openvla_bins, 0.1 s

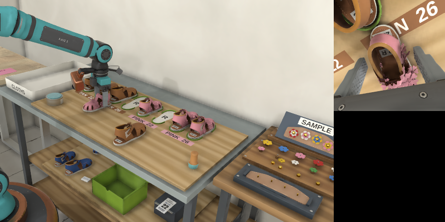R -296 -50 1456, -7 89 45, 56 41 -72, 74. Base. Camera 675, 7 -89 -45

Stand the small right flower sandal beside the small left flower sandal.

128 129 128 128 128 128 171 128 128 128
